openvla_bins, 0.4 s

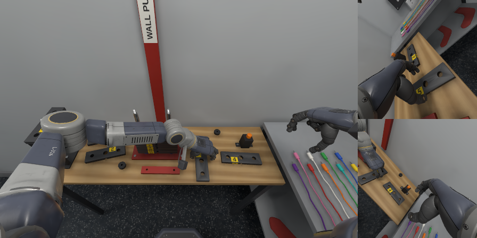R 365 56 449, -1 67 74, -27 -71 65, 62, tips 15 8 124, 23 85 126, 6 86 125, -10 40 66, -22 39 59. L 103 167 671, 3 55 83, -100 2 2, 67, tips 15 -6 124, 24 -88 126, 6 -88 126, -10 -41 66, -21 -39 59. Base. Head 0 48. Camera 1421, 0 -67 -74

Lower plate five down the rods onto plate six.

128 128 128 128 128 128 166 128 128 128 128 128 128 128 128 128 128 128 128 128 128 128 128 136 137 129 130 130 180 128 128 128 128 128 128 128 128 128 128 128 128 128 128 128 128 128 128 128 128
